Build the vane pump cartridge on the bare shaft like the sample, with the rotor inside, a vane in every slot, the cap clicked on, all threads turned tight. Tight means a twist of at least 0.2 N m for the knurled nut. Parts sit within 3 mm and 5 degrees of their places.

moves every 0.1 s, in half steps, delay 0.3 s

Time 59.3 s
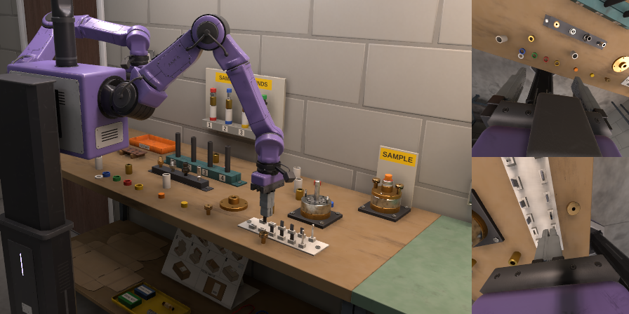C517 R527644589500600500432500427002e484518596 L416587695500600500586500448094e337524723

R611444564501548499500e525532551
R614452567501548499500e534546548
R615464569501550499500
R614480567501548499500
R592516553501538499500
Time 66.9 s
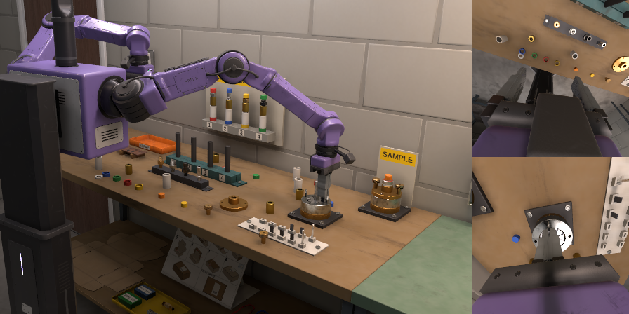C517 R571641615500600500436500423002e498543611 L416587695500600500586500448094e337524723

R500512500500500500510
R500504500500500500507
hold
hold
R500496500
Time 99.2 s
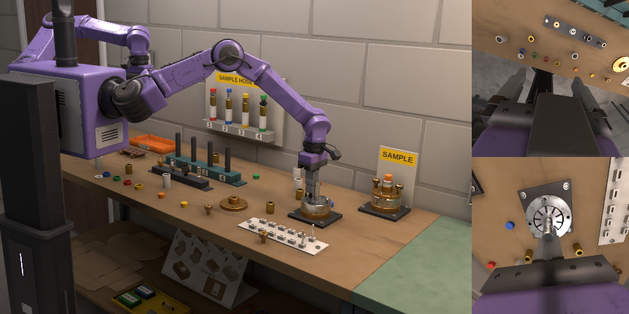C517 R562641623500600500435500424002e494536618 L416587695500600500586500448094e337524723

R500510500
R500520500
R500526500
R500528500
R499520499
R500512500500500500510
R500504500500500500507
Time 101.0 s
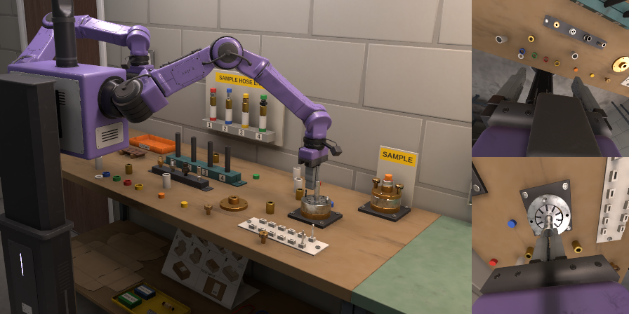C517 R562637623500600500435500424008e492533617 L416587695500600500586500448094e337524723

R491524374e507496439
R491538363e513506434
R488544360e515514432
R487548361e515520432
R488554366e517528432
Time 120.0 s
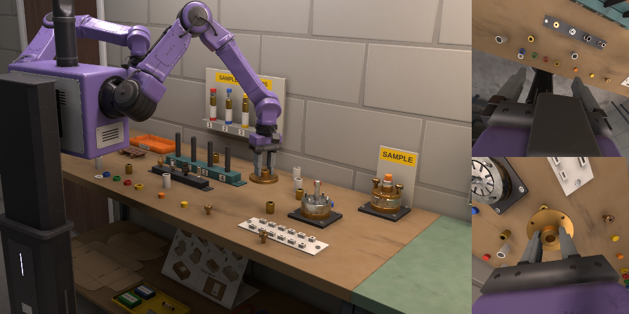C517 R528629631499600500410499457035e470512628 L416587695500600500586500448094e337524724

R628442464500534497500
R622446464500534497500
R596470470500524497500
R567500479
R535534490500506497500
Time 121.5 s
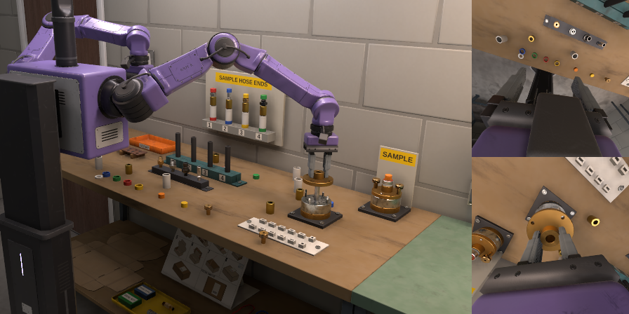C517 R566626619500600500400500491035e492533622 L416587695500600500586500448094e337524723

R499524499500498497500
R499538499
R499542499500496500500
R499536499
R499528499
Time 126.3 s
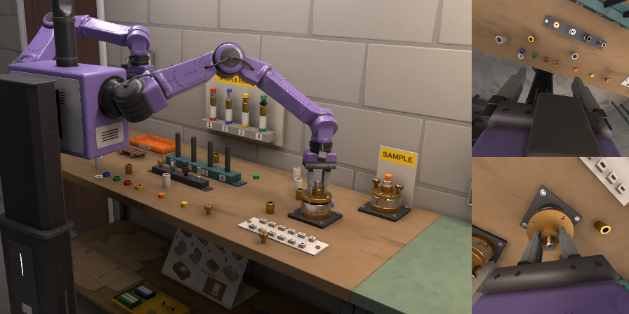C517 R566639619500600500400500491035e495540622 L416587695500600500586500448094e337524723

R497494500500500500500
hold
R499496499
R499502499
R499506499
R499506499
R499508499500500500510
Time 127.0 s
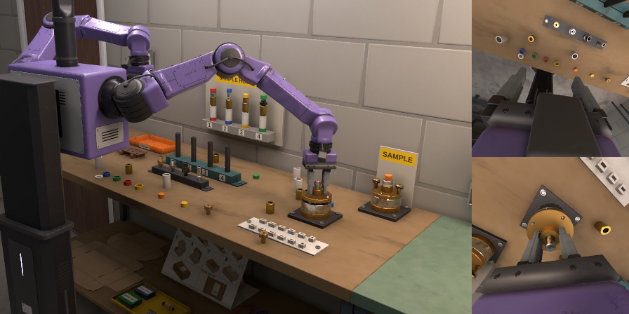C517 R566640619500600500400500490035e495540622 L416587695500600500586500448094e337524723

R499502499500500500506
hold
hold
R499498501e497500508
R499476501
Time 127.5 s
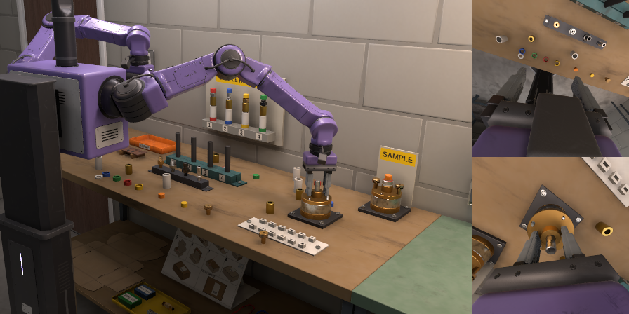C517 R566641619500600500400500490041e495541622 L416587695500600500586500448094e337524723

R499448499
R492414491500504500500
R480398480501510499500
R454422450500524500500
R430462423500538500500e458430491
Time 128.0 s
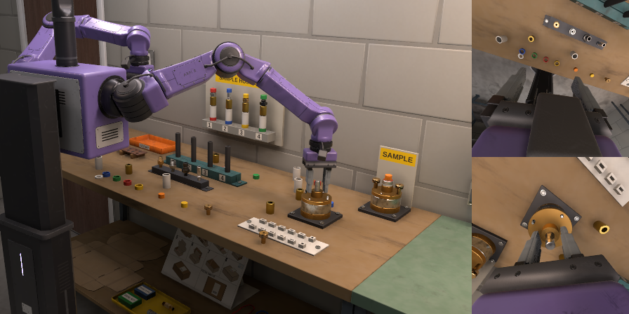C517 R566639619500600500400500490041e495540622 L416587695500600500586500448094e337524724

R412502402499550501500e463444491
R403524393500554500500e470456487
R402536392500554500500
R402544392500554500500
R402548395499554501500
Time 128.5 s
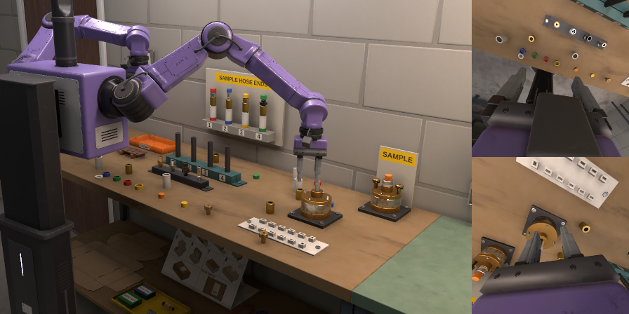C517 R555627607500600500401500511041e487526621 L416587695500600500586500448094e337524724

R403554396499554501500
R406560399499552501500e510502459
R410566403499548501500e517510452
R426566419499538501500e522518453
R444560440499526501500e523520455
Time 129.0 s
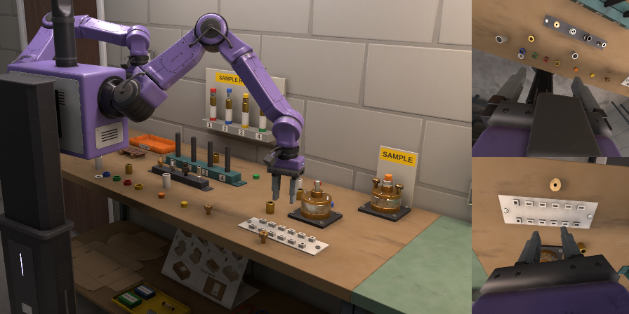C517 R538635588501600500410500543041e485520615 L416587695500600500586500448094e337524723

R466542463e517518469
R482524481e510510485
Re504506496
hold
hold
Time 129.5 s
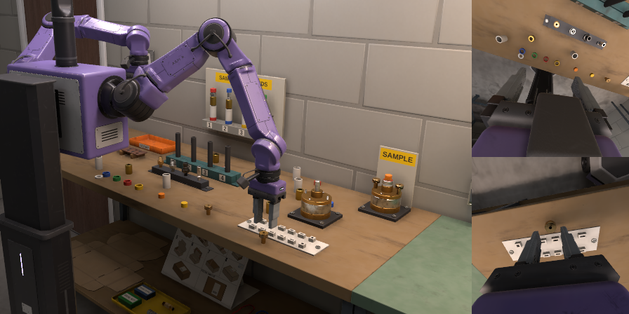C517 R524647573500600500423500564041e488523606 L416587695500600500586500448094e337524723

hold
R501514501
R501528501
R501538501
R500540500
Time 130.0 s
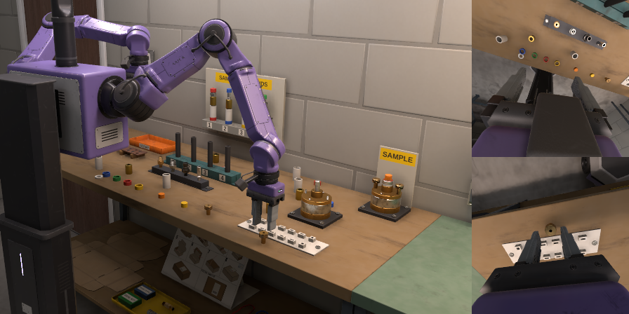C517 R524648573500600500423500564041e489524605 L416587695500600500586500448094e337524723

R499530501
hold
hold
hold
hold
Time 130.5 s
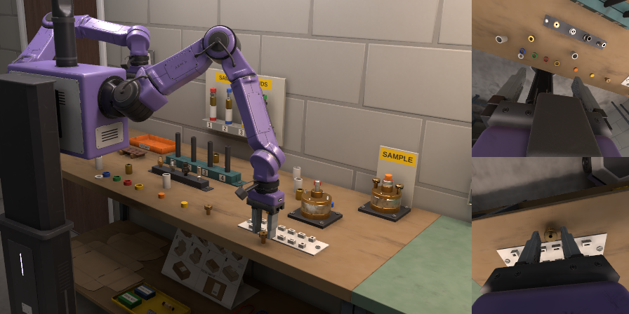C517 R524655573500600500423500564041e491528603 L416587695500600500586500448094e337524723

hold
R500500500501500499460
hold
hold
R500498500500500500500
R500496500
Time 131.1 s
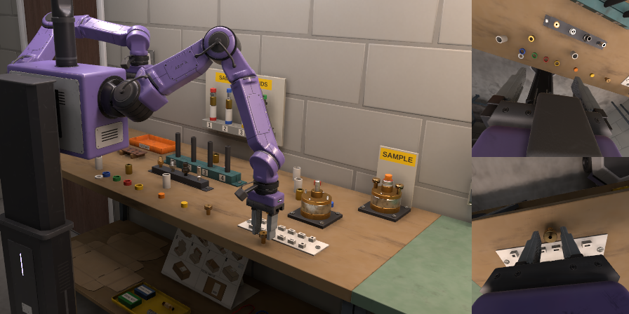C517 R524655573500600500423500564026e492528602 L416587695500600500586500448094e337524723

R500474500
R501450501500498500500
R510418507500484500500
R520398517500464500500e456446541
R537400531500432500500
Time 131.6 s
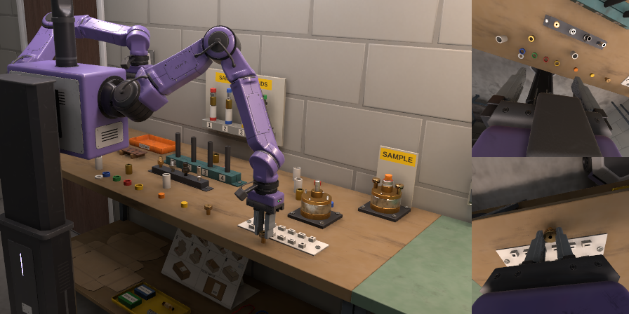C517 R524655573500600500423500564024e491527602 L416587695500600500586500448094e337524723

R553416546500400500500
R568436554499380501500
R575450559500368500500
R579460560500366500500e500498489
R577464561500364500500
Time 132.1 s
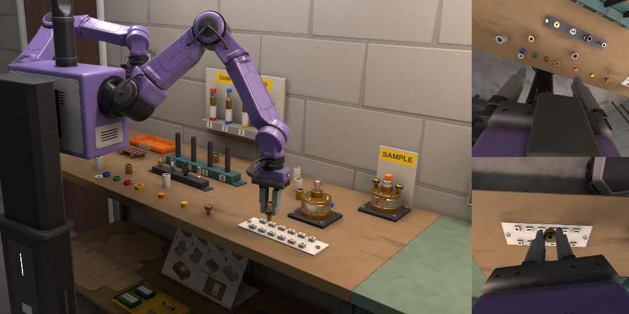C517 R528637577500600500408500539024e484518608 L416587695500600500586500448094e337524723

R577468561500364500500
R576470563500364500500
R576474563501366499500
R577476561501366499500e523528472
R577478561501366499500e527536473
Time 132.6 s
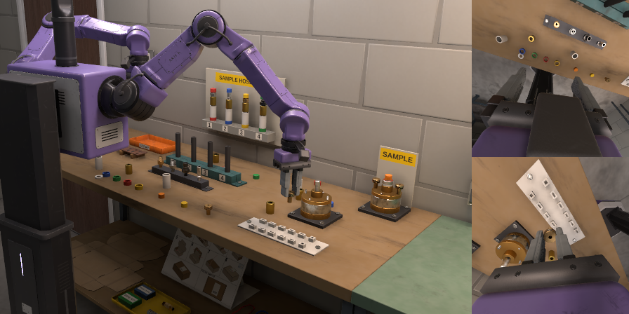C517 R543629589500600500413499451024e484518606 L416587695500600500586500448094e337524724

R576480560501364499500e533544476
R576484563501364499500e537554472
R573490563501368499500e541572442
R566502556501388499500e543590424
R559512546501410499500e542606420
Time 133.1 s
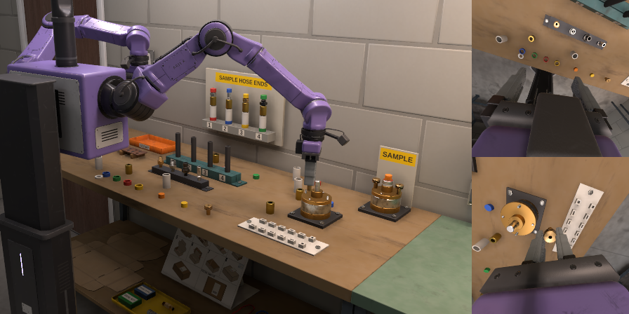C517 R557625600499600500478500403024e488523600 L416587695500600500586500448094e337524723

R552520536501432499500e537618432
R537538520500456497500e530608451
R521554507e519582470
R510556501e510556485
R503546500e507538493
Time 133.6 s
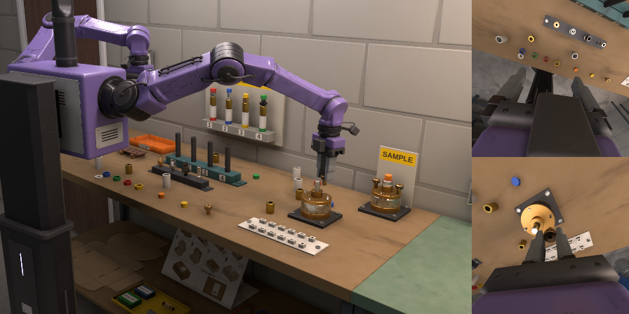C517 R570625611499600500555501416024e497541588 L416587695500600500586500448094e337524723

R500528500
hold
hold
hold
hold
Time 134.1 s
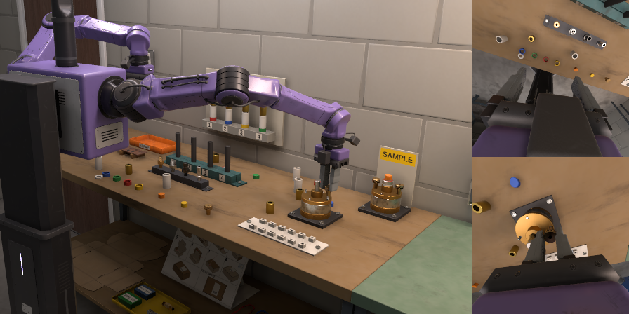C517 R574634613500600500566500425024e499553584 L416587695500600500586500448094e337524723

R499504501
R500508500500508500500
R500508500500548500500
R500506500500594500500
R501504501500630500500e500486517
R501504501500648500500
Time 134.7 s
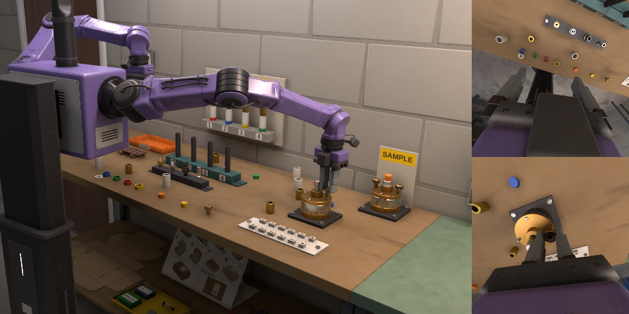C517 R574636613500600500565500424024e500554584 L416587695500600500586500448094e337524723

R501504501500654500500
R501504501500656500500
R501502499500658500500
R501502499500658500500
R500502500500658500500
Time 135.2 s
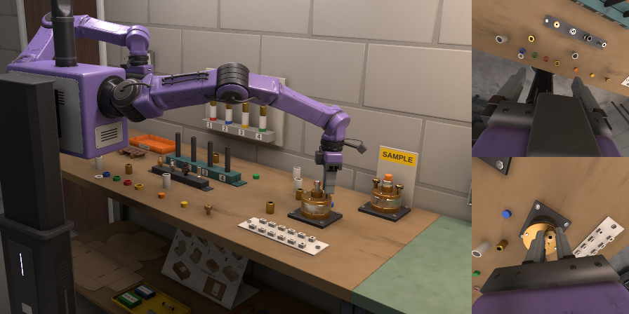C517 R574636613500600500503500400024e500551588 L416587695500600500586500448094e337524724

R500502500500658500500
R500502500500658500500
R500502500500658500500
R500502500499656501500
R500502500499656501500
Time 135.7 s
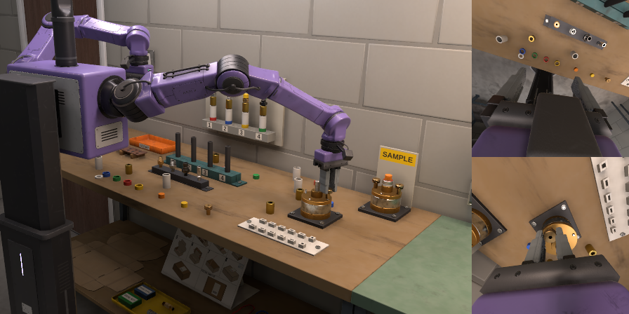C517 R574636613500600501409500458024e500546594 L416587695500600500586500448094e337524723

R500502500499656501500
R500502500499658501500
R500502500500658500500
R500502500500658500500
R500502500500658500500
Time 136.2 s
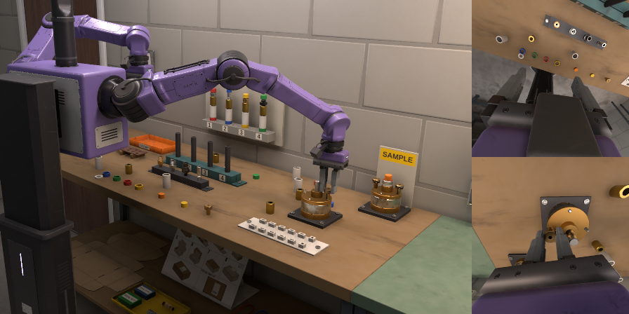C517 R574636613500600500419500559024e499544602 L416587695500600500586500448094e337524723

R500502500500658500500
R500502500500658500500
R500502500500656500500
R500502500500656500500
R500502500500656500500
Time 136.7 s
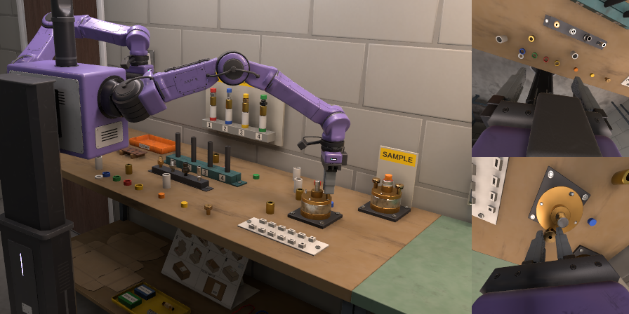C517 R574636613500600500514500599024e499543609 L416587695500600500586500448094e337524723

R500502500500658500500
R501502501500650500500
R501502501500610500500
R501502501500564500500
hold
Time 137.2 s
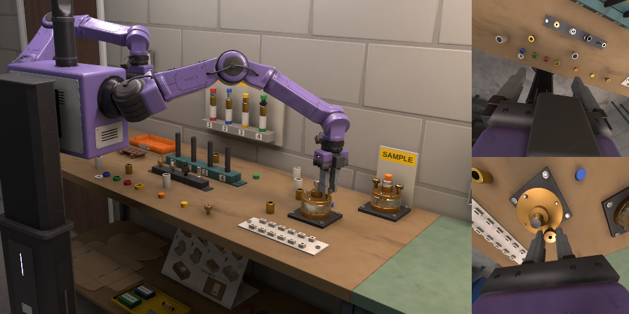C517 R574636613500600500593500536024e498545615 L416587695500600500586500448094e337524723

hold
hold
hold
R501502501500452500510
R501502501500404500507
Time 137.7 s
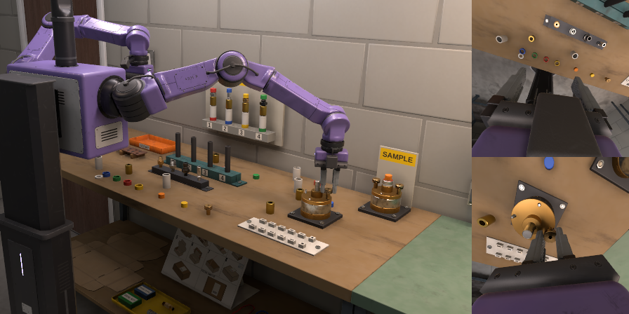C517 R574636613500600500599500488024e498546618 L416587695500600500586500448094e337524723

R500500500500366500500
R499498499500350500500
R499498499500346500500
R499498501500342500500
R500500500500342500500
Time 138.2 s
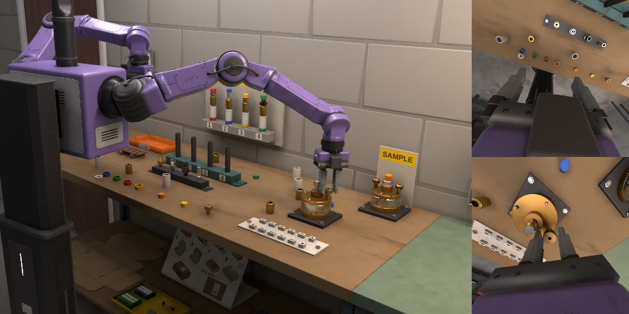C517 R574636613500600500597500526031e498545616 L416587695500600500586500448094e337524723

R500500500500342500500
R500500500500344500500
R500500500500344500500
R500498500500342500500
R500498500500342500500
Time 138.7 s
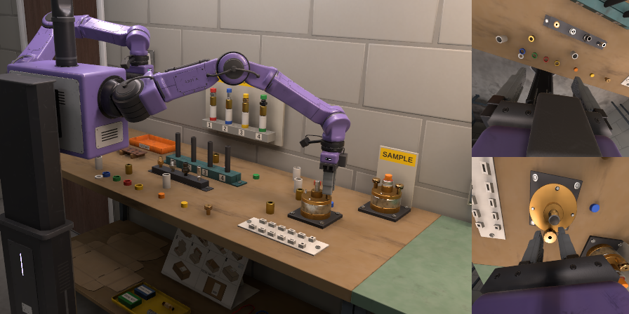C517 R574636613500600500535500594031e499544609 L416587695500600500586500448094e337524724

R500498500500342500500
R499500501500344500500
R500500500500344500500
R499500501500342500500
R500498500500342500500
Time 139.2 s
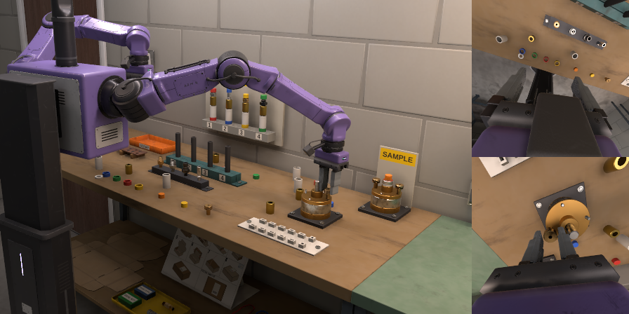C517 R574636613500600500427500569031e499544602 L416587695500600500586500448094e337524724

R500498500500342500500
R500500500500344500500
R500500500500344500500
R500500500500344500500
R500500500500342500500
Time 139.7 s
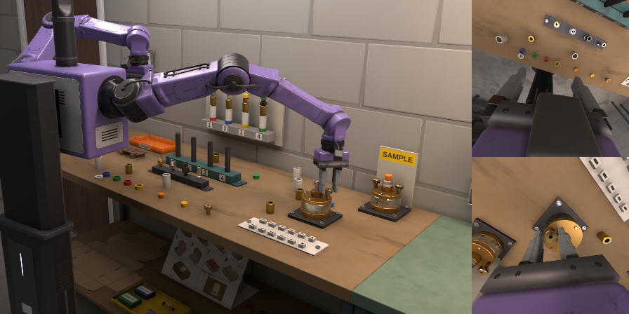C517 R574636613500600500405500469031e500546595 L416587695500600500586500448094e337524724

R500498500500342500500
R500498500500342500500
R500498500500344500500
R500500500500352500500
R500500500500390500500
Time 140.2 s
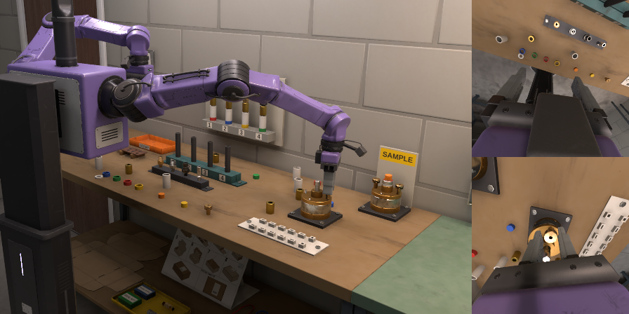C517 R574636613500600500481500402031e500550589 L416587695500600500586500448094e337524724

R500500500501444501469
R500500500501520501500
R500500500500584500500
R500500500500628500500
R499500501500648500500
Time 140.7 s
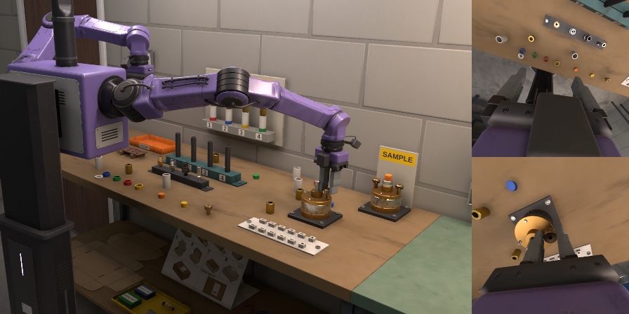C517 R574636613500600500560499420029e500554585 L416587695500600500586500448094e337524723

R499500501500656500500
R499500501500658500500e498480524
R499500501500658500500
R499500501500658500500
R499500501500656500500
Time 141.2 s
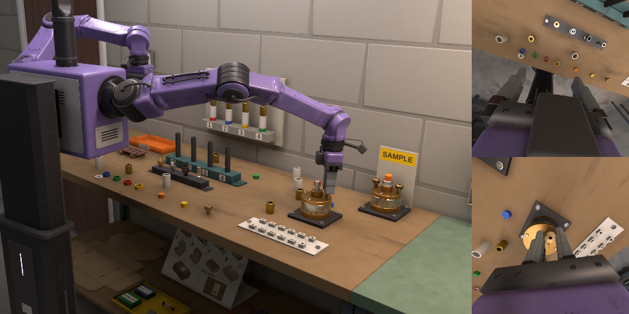C517 R574636613500600500493500400025e500550588 L416587695500600500586500448094e337524724

R499500501500656500500
R499500501500658500500
R500500503499658499500
R500500503500658500500
R500500503500658500500
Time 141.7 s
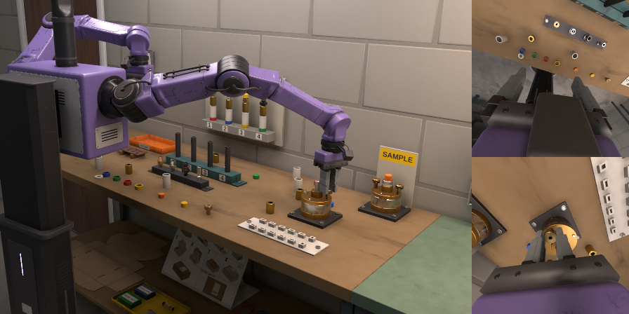C517 R574636612500600500414500449025e500547594 L416587695500600500586500448094e337524723

R500500503500658500500
R501500501500658500500
R503500503500656500500
R503500503500656500500
R503500503500656500500
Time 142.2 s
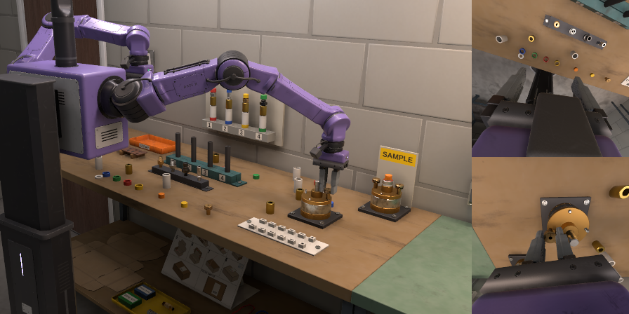C517 R574636612500600500414500551025e499544602 L416587695500600500586500448094e337524723

R503500503500658500500
R503500500500658500500
R503500500500658500500
R503500500499658499500
R503500500499658499500
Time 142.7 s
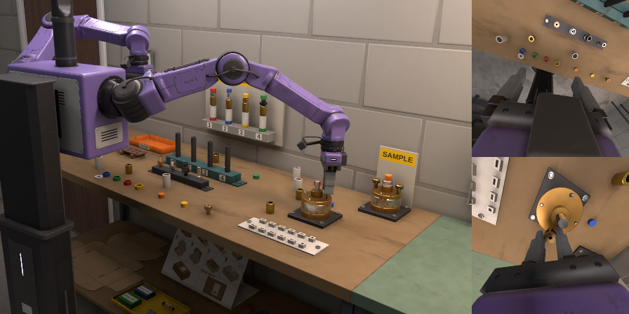C517 R573636613500600500513500599025e499544609 L416587695500600500586500448094e337524723

R503500500500656500500
R503500500500648500500
R501500499500610500500
hold
hold
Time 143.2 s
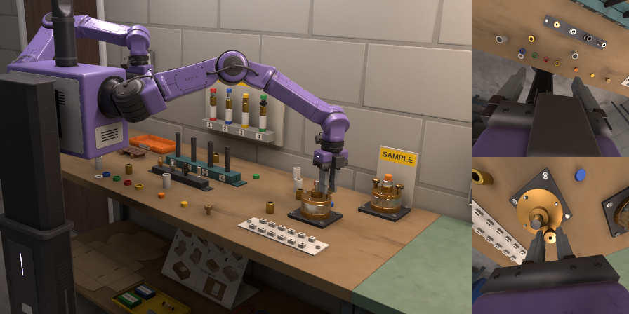C517 R574636613500600501593500536025e498545615 L416587695500600500586500448094e337524723

hold
hold
hold
R500500500499452501510
R500500500499406501507
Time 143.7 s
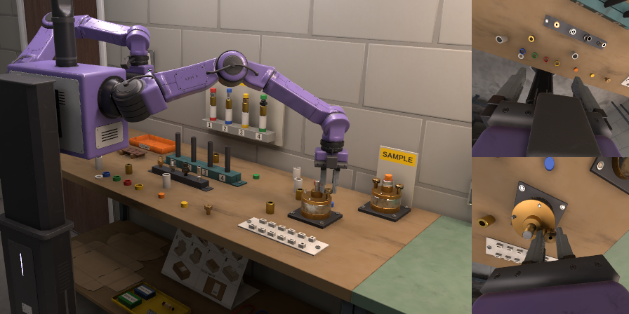C517 R574636613500600501599500489025e498545618 L416587695500600500586500448094e337524723

R500500500500366500500
R500500500500350500500
R499500499500344500500
R499500501500342500500
R500500500500342500500
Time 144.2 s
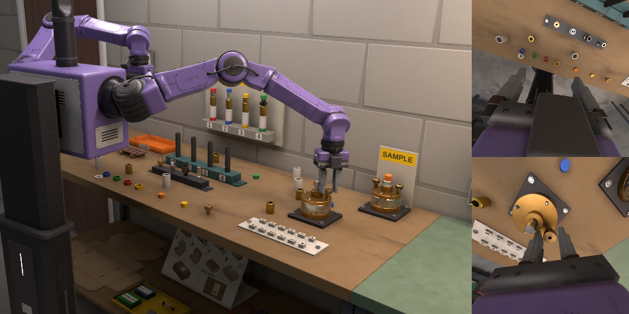C517 R574636613500600500597500525032e498545616 L416587695500600500586500448094e337524723

R500500500500344500500
R500498500500344500500
R500498500500344500500
R500498500500342500500
R500500500500342500500
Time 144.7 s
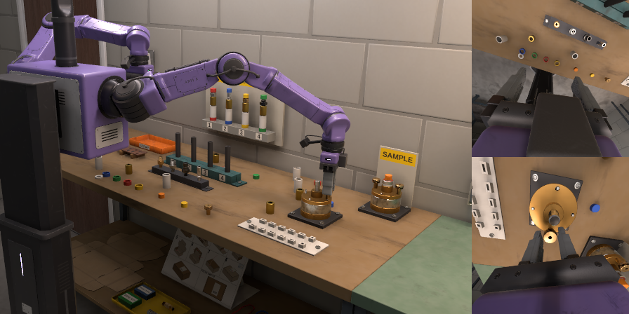C517 R574636613500600500525500597032e499544609 L416587695500600500586500448094e337524723

R500500500500342500500
R500500500500342500500
R500500500500344500500
R499500501500344500500
R499500501500344500500
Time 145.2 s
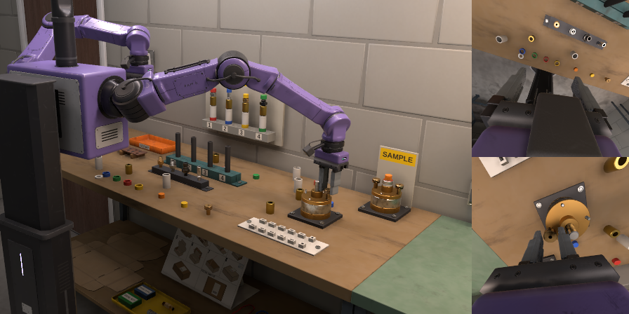C517 R574636613500600500427500569032e499544602 L416587695500600500586500448094e337524723

R499500501500342500500
R500500500500342500500
R500500500500342500500
R500498500500344500500
R500498500500344500500
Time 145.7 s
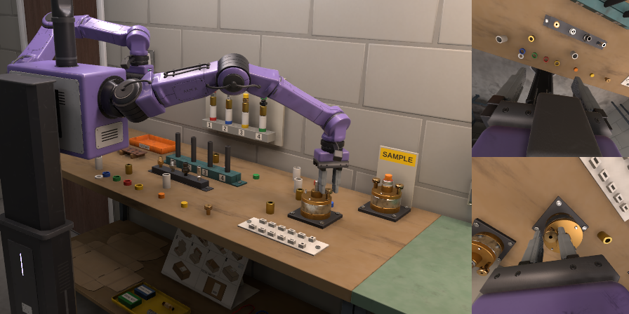C517 R574636613500600500405500470032e500546595 L416587695500600500586500448094e337524723

R500498500500344500500
R500500500500342500500
R500500500500342500500
R500500500500350500500
R500500500500390500500
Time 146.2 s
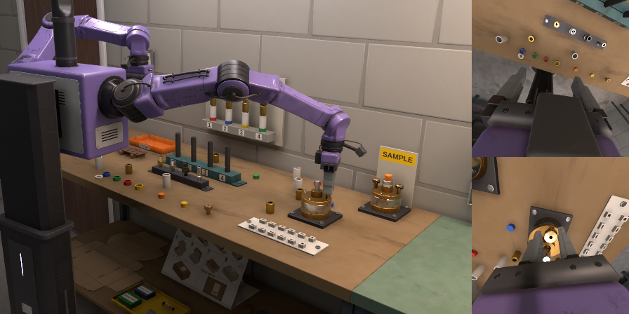C517 R574636613500600500481500402032e500550589 L416587695500600500586500448094e337524723

R500500500500444500468
R500500500500520500500
R499500499500586500500
R499500499500628500500
R497500500500648500500
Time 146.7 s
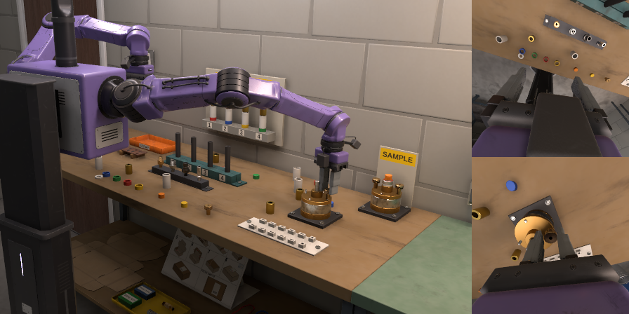C517 R574636613500600500561500420029e500554585 L416587695500600500586500448094e337524723

R497500500500656500500e500480523
R499500501500658500500
R499500501500658500500
R499500501500658500500
R499500501500658500500
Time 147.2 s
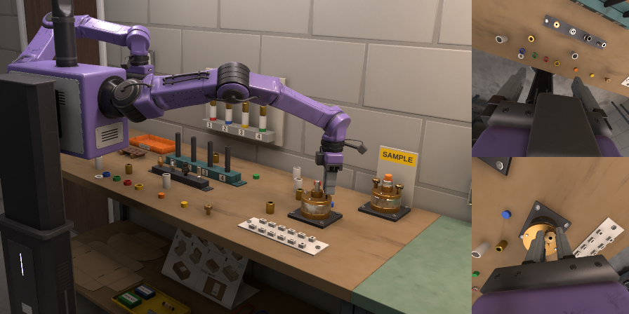C517 R574636613500600500493500400024e500551588 L416587695500600500586500448094e337524723

R499500501500658500500
R499500501500658500500
R500500503500658500500
R500500503500658500500
R500500503500658500500
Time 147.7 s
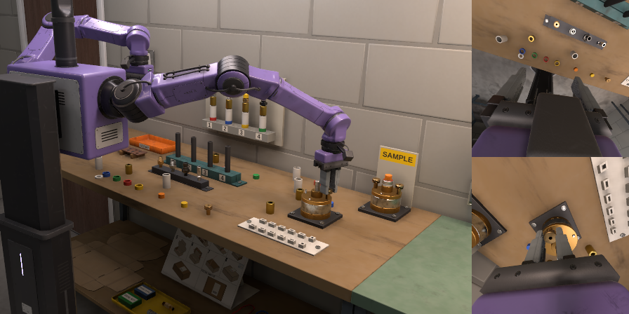C517 R574636612500600500414500449024e500547594 L416587695500600500586500448094e337524723

R500500503500658500500
R503500503500658500500
R503500503500658500500
R503500503500656500500
R503500503500656500500
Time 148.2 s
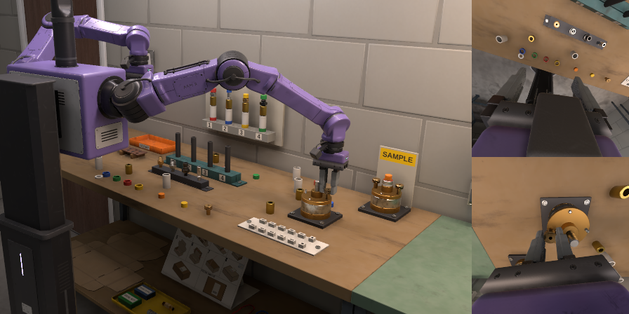C517 R574636612500600501420500560024e499544602 L416587695500600500586500448094e337524723

R503500503500656500500
R504500501500658500500
R503500500500658500500
R503500500500658500500
R503500500500658500500
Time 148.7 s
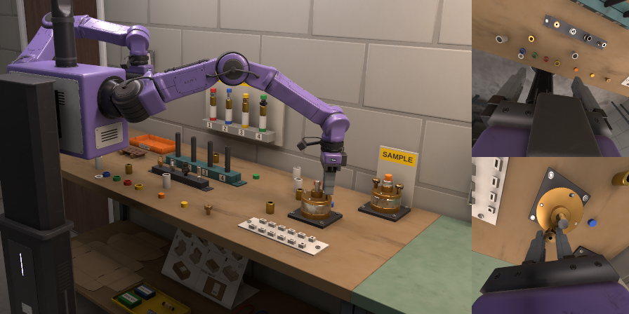C517 R573637613500600500513500599024e499544609 L416587695500600500586500448094e337524723

R503500500499658499500
R503500500497650500500
R501500499497610500500
hold
R501500499500526500500
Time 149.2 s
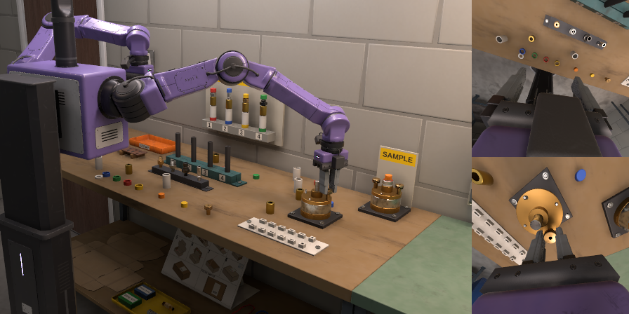C517 R574637613500600501589500546024e498545615 L416587695500600500586500448094e337524723

hold
hold
hold
R501500499500452500510
R501500499500404500507
